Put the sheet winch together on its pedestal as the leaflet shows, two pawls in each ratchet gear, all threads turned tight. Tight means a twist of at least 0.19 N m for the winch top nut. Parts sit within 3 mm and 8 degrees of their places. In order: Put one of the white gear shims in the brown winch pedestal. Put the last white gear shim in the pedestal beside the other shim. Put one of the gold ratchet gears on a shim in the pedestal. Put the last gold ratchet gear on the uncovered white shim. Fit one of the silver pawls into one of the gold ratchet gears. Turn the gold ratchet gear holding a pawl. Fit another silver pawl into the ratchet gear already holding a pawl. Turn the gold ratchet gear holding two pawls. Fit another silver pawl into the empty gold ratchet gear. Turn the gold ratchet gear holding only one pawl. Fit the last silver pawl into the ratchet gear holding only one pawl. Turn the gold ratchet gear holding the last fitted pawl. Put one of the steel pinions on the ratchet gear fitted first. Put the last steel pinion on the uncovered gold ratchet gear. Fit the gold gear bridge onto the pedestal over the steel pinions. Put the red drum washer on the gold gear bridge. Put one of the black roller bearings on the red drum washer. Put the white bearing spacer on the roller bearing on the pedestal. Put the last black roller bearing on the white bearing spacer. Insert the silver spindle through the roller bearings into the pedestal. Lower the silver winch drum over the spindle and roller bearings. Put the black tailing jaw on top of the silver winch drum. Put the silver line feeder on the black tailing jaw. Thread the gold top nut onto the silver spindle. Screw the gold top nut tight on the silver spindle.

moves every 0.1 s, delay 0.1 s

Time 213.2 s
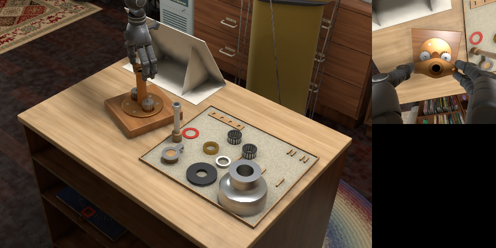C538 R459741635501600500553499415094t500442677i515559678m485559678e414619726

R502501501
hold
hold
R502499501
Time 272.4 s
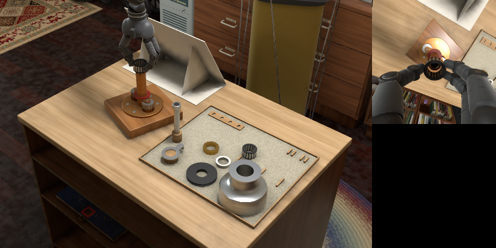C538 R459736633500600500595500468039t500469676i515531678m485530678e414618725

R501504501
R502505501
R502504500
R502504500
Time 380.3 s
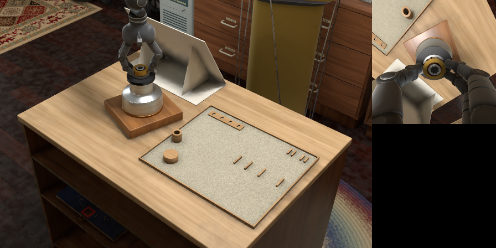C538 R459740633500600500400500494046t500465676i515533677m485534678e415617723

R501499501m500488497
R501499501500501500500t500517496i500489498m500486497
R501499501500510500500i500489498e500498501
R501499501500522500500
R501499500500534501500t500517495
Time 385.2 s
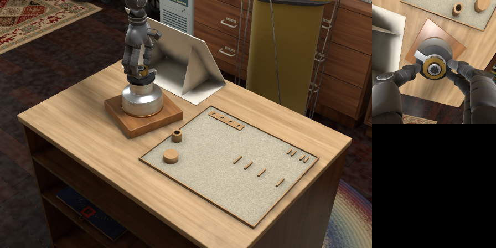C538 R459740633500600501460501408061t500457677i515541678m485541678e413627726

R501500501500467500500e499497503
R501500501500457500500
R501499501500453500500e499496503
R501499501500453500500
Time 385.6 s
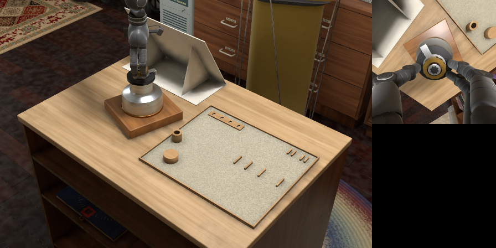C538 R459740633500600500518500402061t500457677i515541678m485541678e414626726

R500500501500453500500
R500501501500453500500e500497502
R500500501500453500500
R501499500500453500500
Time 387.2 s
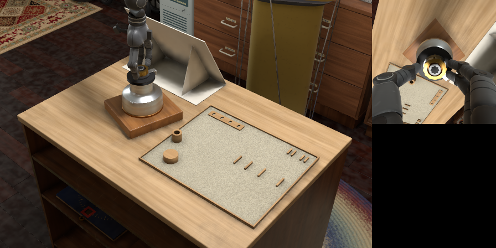C538 R459740633500600500507500600061t500457677i515541678m485541678e415621724

R502500501500451499500
R502500501500451500500
R502500502500452500500e500498501
R502500501500452500500
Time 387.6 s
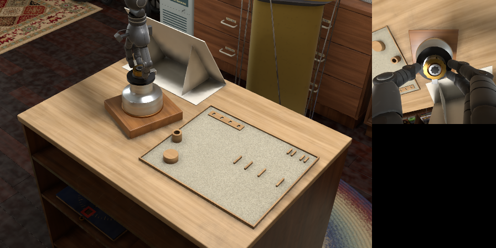C538 R459740633500600500438500579061t500457677i515541678m485541678e415619724

R502500501500451500500e501494500
R502500501500451500500
R502499501500454500500
R501499501501462500500
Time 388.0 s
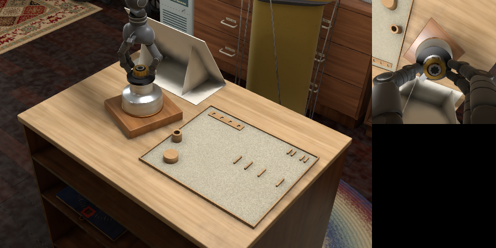C538 R459740633500600500402500519061t500457677i515541678m485541678e415617723

R501500501501473500500
R501500501500487500500e500497501
hold
R501500501500500500500
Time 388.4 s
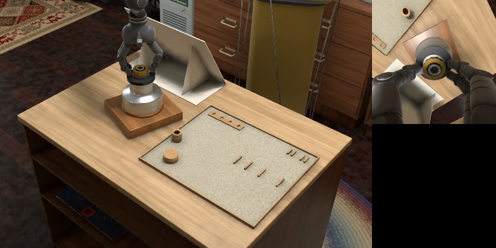C538 R459740633500600500400500494061t500457677i515541678m485541678e416616723

R502501502500500500500
R501500501
Rt500506500i500494500m500494500
Rt500512500i500488500m500488500
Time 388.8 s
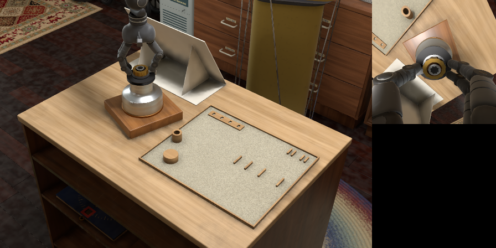C538 R459740633500600500400500494059t500458677i515540678m485540678e415616723

R502500501t500512500i500488500m500488500
Rt500501500i500499500m500499500
Rt500506498i500499499m500497498
Rt500512496i500493498m500491497
Rt500516495i500490497m500488497
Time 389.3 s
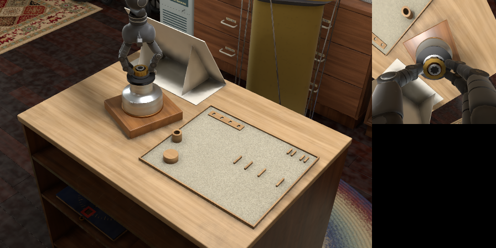C538 R459740633500600500400500494047t500464677i515534678m485535678e416616723

hold
R501500501500503500500t500517495i500488497m500486497
R501499500500513500500
R500499500500525500500
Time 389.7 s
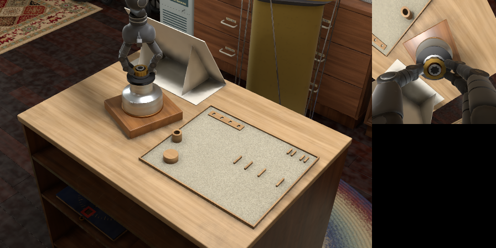C538 R459740633500600500400500502045t500465676i515533677m485534678e415617723

R500500500499538500500e499503503
R501500500499546501500
R501499500500549501500
R500500500500549500500
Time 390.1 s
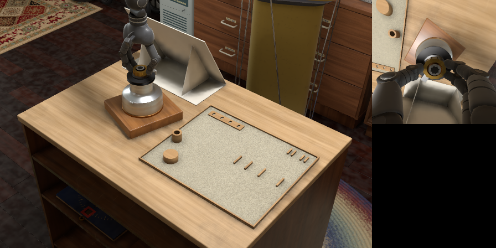C538 R459740633500600500421500561045t500465676i515532677m485534678e415618723

R500500500499549500500e499505503
R500499501499549501500
R500499501500549501500e499503502
R500500500500549501500
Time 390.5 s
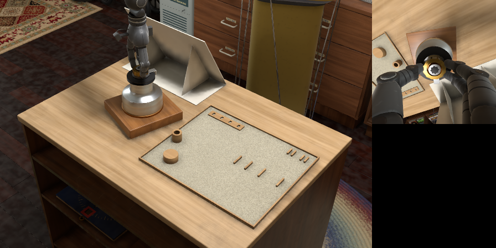C538 R459740633500600500482500598045t500465676i515533677m485534678e415620724

R501500500499549501500e499502503
R501499501499549501500
R500499501499548500500
R500500501500548500500e499504502
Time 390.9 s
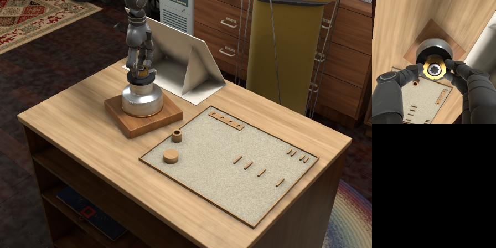C538 R459740633500600500552500585045t500466676i515533677m485534678e414622725

R501499501500549501500
R501499501499549501500
R501500501499549501500e499503503
R501500501500549501500
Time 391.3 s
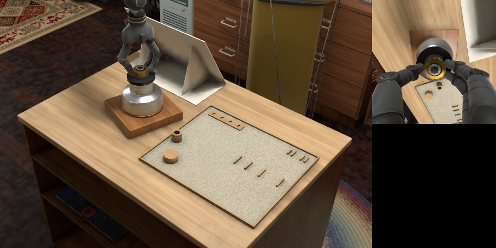C538 R459740633500600500596500529045t500466676i515533677m485534678e414623726

R501499501500549501500
R501499501499549501500e499502504
R501499501499549501500
R501499500500549501500
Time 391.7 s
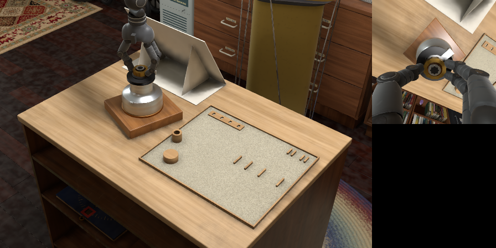C538 R459740634500600500591499457045t500466676i515533678m485534678e414625726

R501500500500549501500e500502499
R501500500500549501500
R501499500500548501500
R501499500500547501500e500502500
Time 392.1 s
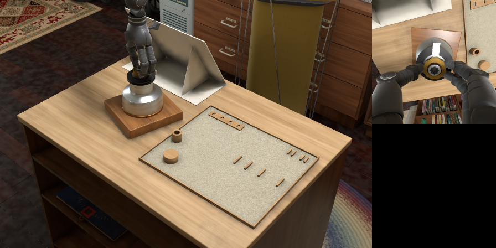C538 R459741634500600500539500408045t500466676i515533677m485534678e413626726

R501499500500547501500
R501499500500548501500
R501499500500543501500e499501501
R501499500500533500500
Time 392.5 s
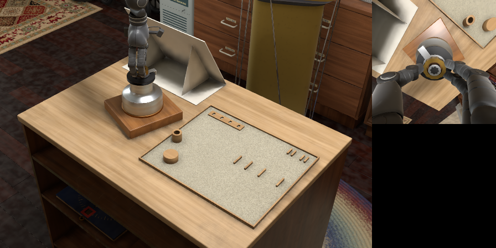C538 R459741633500600500472500404045t500465676i515533677m485533678e413627726

R501499500500520500500
hold
hold
R501499501500500500500t500515496i500490498m500488497
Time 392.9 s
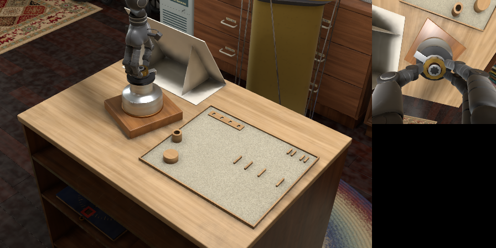C538 R459741633500600500455500411045t500465676i515532677m485533678e413628726

Rt500507499i500495499m500495499
Rt500499500i500501500m500501500
Rt500498500i500502500m500502500
Rt500497500i500503500m500503500
Rt500497500i500504500m500504500
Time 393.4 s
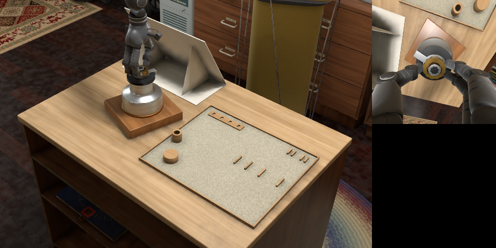C538 R459740633500600500455500411050t500462677i515535678m485536678e413627726

Rt500495500i500506500m500505500
Rm500504500
Rm500503500
hold
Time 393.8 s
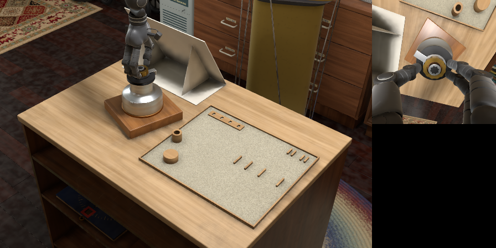C538 R459740633500600500455500411060t500458677i515540678m485541678e413627726

hold
R501500501500492500500
R501500501500481500500
R501500501500468500500e501495500
R501500501500458500500
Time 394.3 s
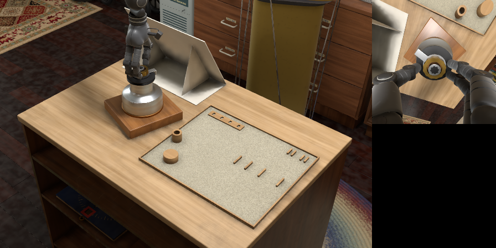C538 R459740634500600500473500404061t500458677i515541678m485541678e413627726

R501499501501453500500
R500500501501452500500
R500500501500453500500e500497501
R500500501500454500500
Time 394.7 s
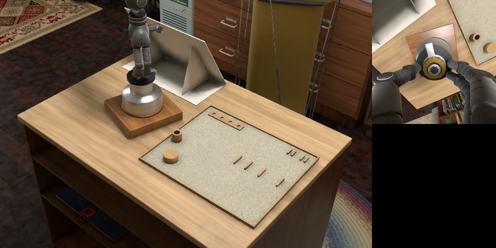C538 R459740633500600500541500409061t500458677i515541678m485541678e414626726

R501500500500453500500
R501501500500452500500e500496501
R500500500500452500500
R501499500500452500500
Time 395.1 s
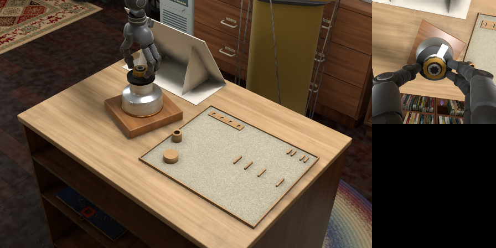C538 R459741633500600500591500458061t500458677i515541678m485541678e414624725

R501500501500451500500
R501500501500451500500e500497501
R501500500500451500500
R502499499500452500500e501494499
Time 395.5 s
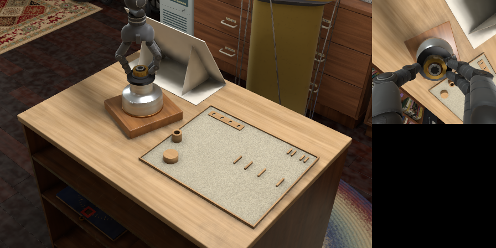C538 R458740633500600500596500529061t500458677i515541678m485541678e414623725

R501500500501452500500
R501499500500451500500
R502500501500451500500e500498501
R502500501500451500500
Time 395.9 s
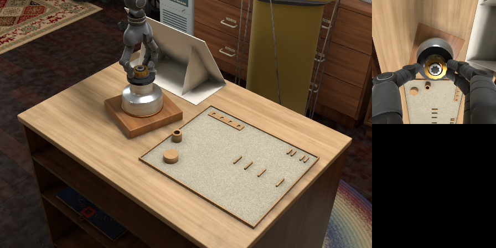C538 R458740633500600500552500585061t500458677i515541678m485541678e414622725

R502500500500451500500e501495499
R502500500500451500500
R502499500500451500500
R502500501501451500500e500497500
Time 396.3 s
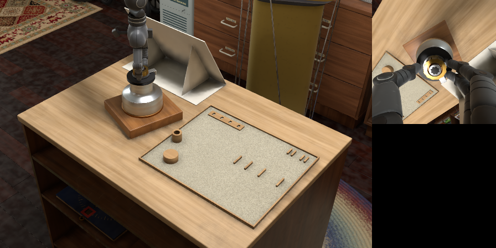C538 R459740632500600500481500598061t500458677i515541678m485541678e415620724

R502500502501452500500
R502500501500452500500e501495500
R502500501500451499500
R502499501500451499500
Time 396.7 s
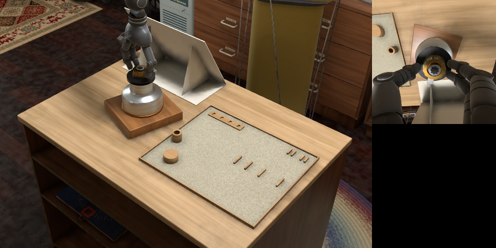C538 R459741633500600500421500561061t500458677i515541678m485541678e415618723

R502500502500453500500e500497501
R502500502500461500500
R502500501500472500500
R501500501500485500500
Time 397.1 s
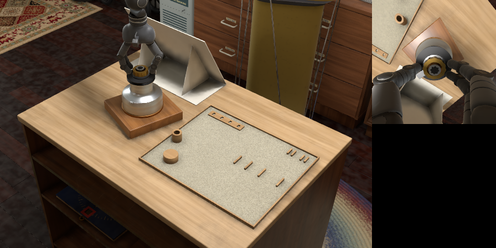C538 R459740633500600500400500502061t500458677i515541678m485541678e415617723

hold
hold
Rt500501500m500499500
Rt500509500i500491500m500491500
Rt500512500i500489500m500488500
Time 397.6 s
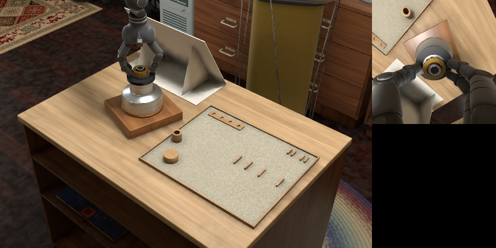C538 R459740633500600500400500494060t500458677i515540678m485540678e415617723

Rt500511500i500489500m500489500
Rt500502499i500501500m500499500
Rt500509497i500497499m500495498
Rt500515495i500491497m500490497
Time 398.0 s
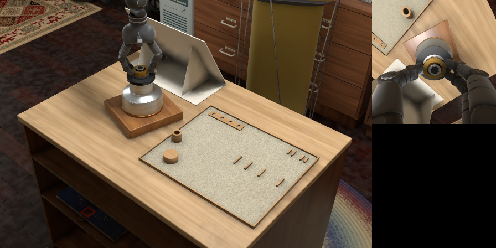C538 R459740633500600500400500494047t500464677i515534678m485534678e415617723

Rt500516495m500489497
Rt500518495i500488497m500487497
R501499500500507500500
R501499500500518500500m500487497e500498501
R500500500500531500500i500489498
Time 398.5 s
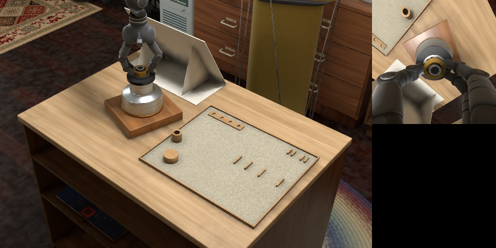C538 R459741633500600500400500501045t500465676i515533677m485534678e415617723

R500499500500541501500
R500499500500547501500
R500500500499549501500e499504502
R500500500499550500500
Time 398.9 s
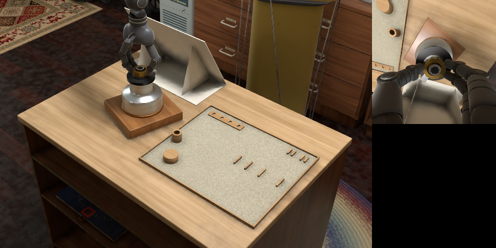C538 R459741633500600501419500559045t500465676i515533678m485534678e415619723

R500500500499550500500
R500500500500549501500e499504501
R500500501500549501500
R500500500499549501500e499503503
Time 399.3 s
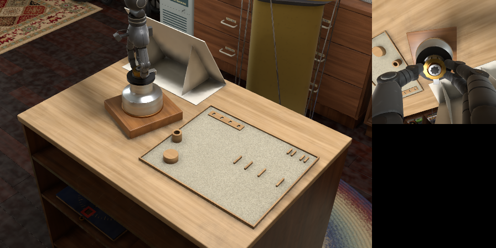C538 R459741633500600500479500598045t500466676i515533678m485534678e415620724

R500500501499550500500
R500499501499550500500
R500500501500549500500e499504502
R501500501500549501500
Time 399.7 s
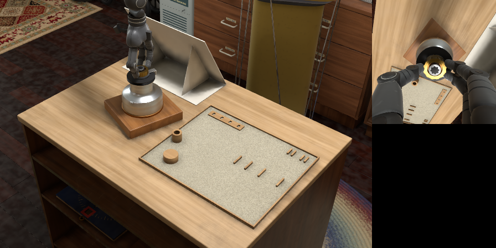C538 R459741633501600500550500586045t500466676i515533678m485534678e414622725

R501500501499549501500e499503503
R501500501499549501500
R501500501499549501500e499503503
R501500501500549501500
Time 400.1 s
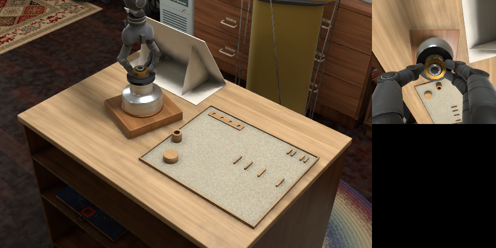C538 R458741633500600500595500531045t500466676i515534678m485534678e414624725

R501500501500549501500
R502500501499549501500e499503503
R502499501499549501500
R502499501500549501500
